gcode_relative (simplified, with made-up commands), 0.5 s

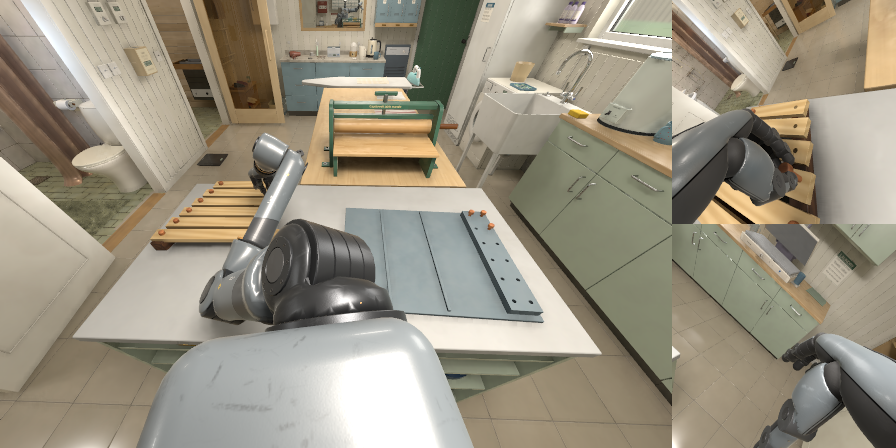R 585 -68 337, 0 0 -100, 100 0 0, 96, tips 17 -13 122, 29 106 123, 6 107 125, -18 107 121. L -88 718 126, 1 0 -100, 59 -81 1, 8, tips 17 -35 123, 25 -59 124, 6 -60 124, -13 -42 57. Base. Head 83 45. Camera 60 81 586, 9 71 -70, 99 -12 0

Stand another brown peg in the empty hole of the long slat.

T2 G91 G1 X-27.7 Y-0.9 Z-10.7 A-0.1 B-0.1 C1.1 S0.0
T2 M100 (thumb) -1.0 0.0 1.0
T2 M100 (ring) -0.1 -1.0 -0.7
